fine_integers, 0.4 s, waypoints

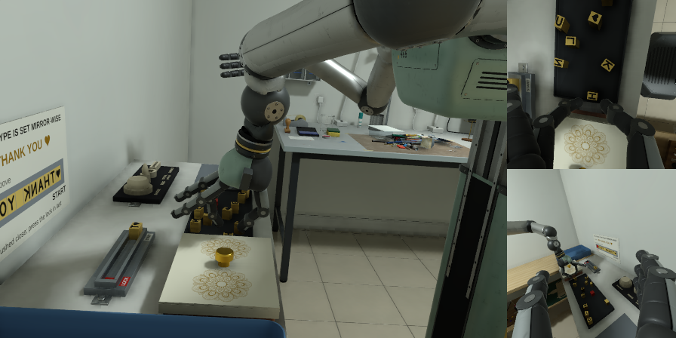R 454 -292 1124, 47 88 -7, 87 -47 -12, 126, tips 0 -75 145, 23 74 147, 0 74 147, -23 74 147. L 475 133 857, 18 -21 -96, -98 0 -18, 25, tips 0 22 145, 23 -102 130, 0 -21 147, -23 -98 133. Base. Camera 474 819 1152, -5 -96 -27, -100 3 7
45423,-29195,112402,-16527,-8583,-14315,12610,0,-7531,14509,2303,7363,14674,0,7363,14674,-2303,7363,14674,47504,13347,85702,21674,-22068,4316,2478,0,2194,14508,2303,-10215,12957,0,-2053,14693,-2303,-9797,13321,0,0,0

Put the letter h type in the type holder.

45438,-29196,112396,-16527,-8595,-14326,12610,0,-7528,14510,2303,7360,14675,0,7360,14675,-2303,7360,14675,47810,12833,83625,21414,-22333,4359,2475,0,2208,14504,2303,-10148,12953,0,-2064,14688,-2303,-10390,12727,0,2,-2
